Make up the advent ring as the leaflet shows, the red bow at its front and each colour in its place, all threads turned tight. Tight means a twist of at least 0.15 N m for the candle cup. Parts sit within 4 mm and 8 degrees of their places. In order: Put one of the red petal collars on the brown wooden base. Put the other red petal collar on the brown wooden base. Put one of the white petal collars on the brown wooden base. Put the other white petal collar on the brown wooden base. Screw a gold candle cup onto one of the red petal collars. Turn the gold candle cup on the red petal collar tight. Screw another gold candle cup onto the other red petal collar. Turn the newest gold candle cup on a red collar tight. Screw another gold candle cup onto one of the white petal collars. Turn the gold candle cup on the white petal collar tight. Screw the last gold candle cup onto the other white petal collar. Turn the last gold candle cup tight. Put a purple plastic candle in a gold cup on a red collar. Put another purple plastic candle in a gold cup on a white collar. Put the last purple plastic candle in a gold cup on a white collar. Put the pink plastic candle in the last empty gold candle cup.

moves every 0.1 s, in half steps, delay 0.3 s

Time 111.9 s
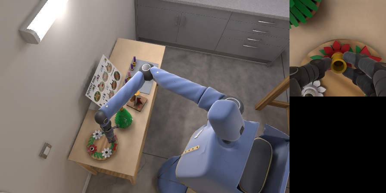C561 R439875368500600500519500402018t500478676i515519678m485519678e508768447

R502500496500592500500e494484495
R503500493500592500500
R501500494498590501500e503520501
R502500496498592501500e501498502
R502500496501592502500e499494498
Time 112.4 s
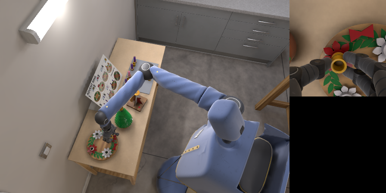C561 R439875368500600500440500420018t500479676i515519678m485519678e508768447

R501500494500594500500
R501500494500592500500
R502500496500562500500e502518499
R499498496500526500500
hold
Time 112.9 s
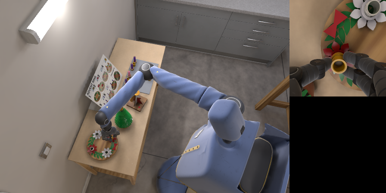C561 R439875368500600500401500483018t500479676i515519678m485519678e508769447

hold
Rt500507498m500493498
Rt500503499i500498499m500497499
Rt500499500i500501500m500501500
Rt500498500i500502500m500502500
Rt500497500i500503500m500503500
R501498497t500497500i500503500m500503500
Ri500503500
Rm500502500
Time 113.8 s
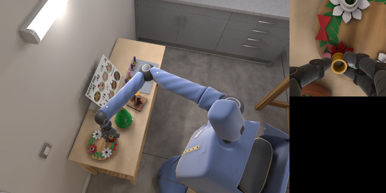C561 R439875367500600500401500511023t500476676i515522678m485522678e508771447

R501498497500496500500t500499500i500502500
R501498497500464500500e489456495
R502498499500428500500m500501500e487436495
R500494500500408500500
R502496499500404500500
R498496501500402500500
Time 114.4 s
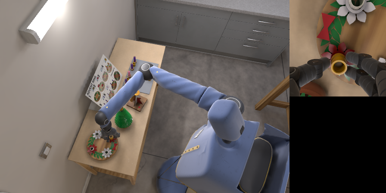C561 R439876367500600500401500485028t500474676i515525678m485524678e507763446

R500498500500398500500e494468495
R499498498500396500500
R499496498500396500500
R499496498500396500500
R501496497502396499500e490458485
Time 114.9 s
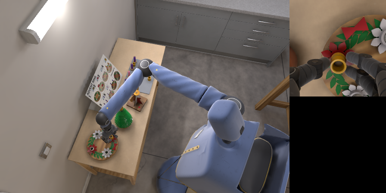C561 R439876368500600500451500413028t500474676i515525678m485525678e506755445

R501498497502396499500
R498496497500396500500
R501498497500398500500e492462481
R501496497500400500500e495472489
R499496496500406500500
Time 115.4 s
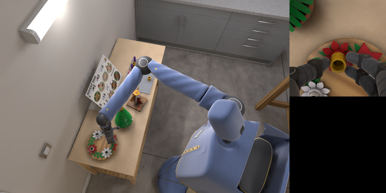C561 R439875368500600500533500406028t500474676i515525678m485525678e504746443

R498498497500410500500
R499500496500408500500
R501496497500402500500
R502496496500396500500e492458474
R502496496500394500500
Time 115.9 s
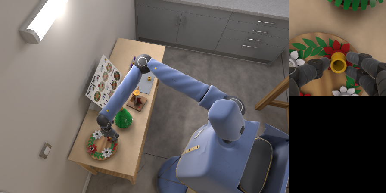C561 R438876367500600500596500473028t500474676i515525678m485525678e502736438

R502496496500394500500
R501496497500392500500
R501498497500390500500e490454461
R502496496500392500500
R502496496501392502500
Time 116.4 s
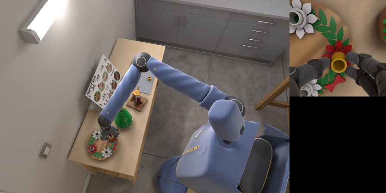C561 R439875367500600500576500565028t500474676i515525678m485525678e500724431

R502496499501394502500
R502496499500406500500
R501496497500444500500
hold
R502498499500498500500
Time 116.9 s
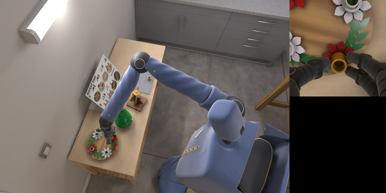C561 R439875367500600500491500600028t500474676i515525678m485525678e498712421

R502498499t500505500i500494500m500494500
Rt500502500i500499500m500499500
Rt500504499i500497499m500497499
Rt500507497i500495498m500495498
Rt500511496i500492497m500492497
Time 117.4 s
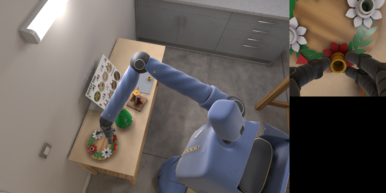C561 R439875367500600500483500599023t500476677i515522678m485522678e498711420

hold
R501496497500514500500t500510497m500493498
R499496498500552500500i500495499m500493498e500526517
R499498498500590500500t500505498i500497500m500495499
R499498498500606500500t500506498
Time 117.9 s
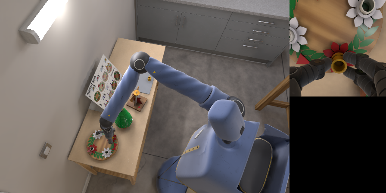C561 R439875367500600500486500599018t500479675i515519676m485521677e498712420

R500498500500610500500t500508497i500495498m500493498e505550538
R502500499500608500500t500509497i500494498
R501498497500606500500i500495498
R501498497500608500500t500510497i500495499m500492498
R503500498500608500500e505550525
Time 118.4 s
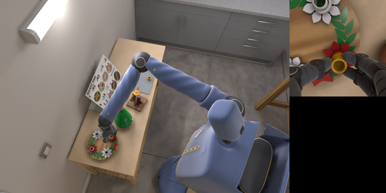C561 R438875367500600500570500572018t500479676i515519677m485520677e500723430

R503500498500606500500
R502500496500604500500
R502500496500604500500
R502500496500604500500e505548518
R502500496500604500500
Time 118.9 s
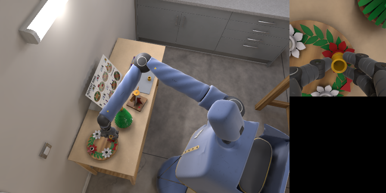C561 R438875368500600500598500483018t500479676i515518677m485520677e502735438

R504500495500602500500
R504500495500602500500
R504500495500604500500
R503500493500604500500e502538506
R501500494500602500500
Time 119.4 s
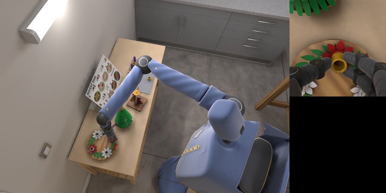C561 R439875368500600499552500414018t500478676i515518677m485520677e504745443

R503500493500602500500
R501500494500602500500e501540502
R501500494500600500500
R501500494500600500500
R501500494501600502500e502532499
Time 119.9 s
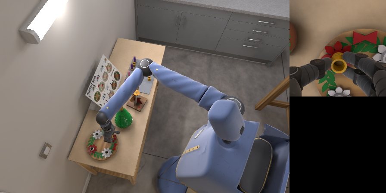C561 R439875368500600500453500412018t500479676i515518677m485519677e506757446

R501502494501598502500
R501500494500600500500
R501500497500596500500
R499500498500564500500
Ri500499499m500489496
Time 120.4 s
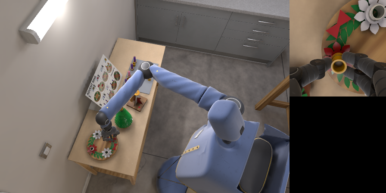C561 R439876367500600500404500473017t500479676i515517677m485520678e507764447

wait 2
Rt500505498i500499500m500494498
Rt500501500i500499500m500499500
Rt500499500i500501500m500502500
Rt500497500i500502500m500503500
R502500499502500499500t500496500i500504500m500504500
Rt500494500i500508501m500505500
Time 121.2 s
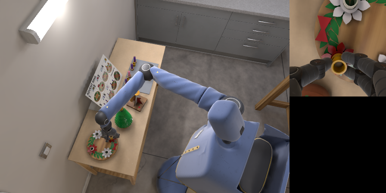C561 R439876367500600499401500511019t500478676i515516676m485522678e508769447

Ri500510501m500503500
Ri500509501
Ri500505501
Ri500501501
R501488497e497480499
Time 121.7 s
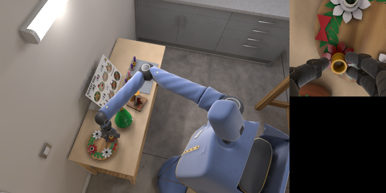C561 R439876368500600500401500511033t500472676i515526677m485527678e508769447

R501472497e497452502
R496448498501496502500e493436500
R491428501501488502500e497434502
R483412507502480503500
R480408514504474502500e499394498
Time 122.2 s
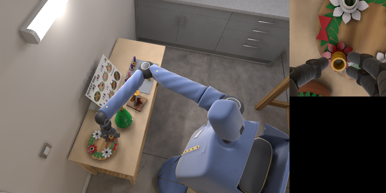C561 R439871368500600500400500510033t500471676i515528678m485527678e507760447

R483410517504470502500e500390493
R480400524505466504500
R479390534507460503500
R479378546509454503500
R482380551509450503500e528410512
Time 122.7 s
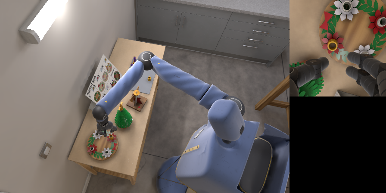C561 R434848372496600503401497485033t500471676i515527678m485527678e508736447

R484386562509448503500e533414516
R487390570511448502500e542418522
R491396579513446501500
R495402588516444501500
R499410598516442501500
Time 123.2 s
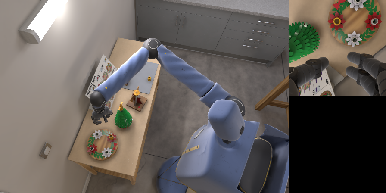C561 R429818388490599508418496443033t500471676i515528678m485527678e517713452

R504422601517442500500
R508432611519442499500e563452539
R512442613518442497500e566458539
R516450618519442496500e574444534
R520462617520442498500e575442528
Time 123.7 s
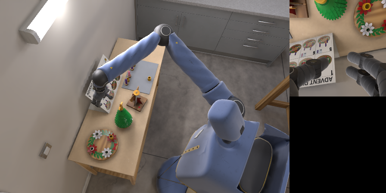C561 R429797411484598514453505412033t500471676i515528678m485527678e529699459

R524474615520444498500e575442524
R527486620522444497500e573454525
R531498622524444496500
R535512624524442496500
R537526620523444494500
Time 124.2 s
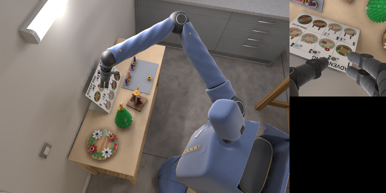C561 R434788447477595521509523403033t500471676i515528678m485527678e553682469

R541538615525446495500
R542548607527448493500
R544560599527448493500e563570566
R545572590526450492500e565604577
R549586585526452492500e562602569
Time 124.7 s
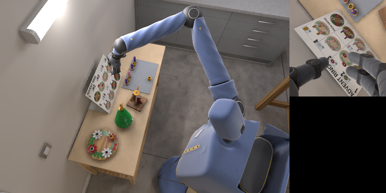C561 R444796479470591527556540427033t500471676i515527678m485527678e571686482

R547592575526454492500e560598558
R543594558524458493500e553590549
R542602546524460493500e547572536
R542606536524462493500
R544612528524464493500
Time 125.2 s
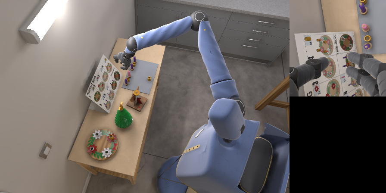C561 R456819501464587532582546467033t500471676i515527678m485527678e587709498

R544622521523466494500e528564522
R541620510519474496500e520562518
R537612501512486499500e513564515
R530600494507494503500
R520574491e516568513
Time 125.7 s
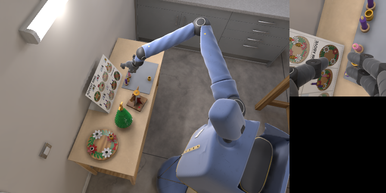C561 R466849509459583538590543503033t500471676i515527678m485527678e594724503

R513546491501500504500e522560511
R507520495e515538507
R502504496
hold
hold
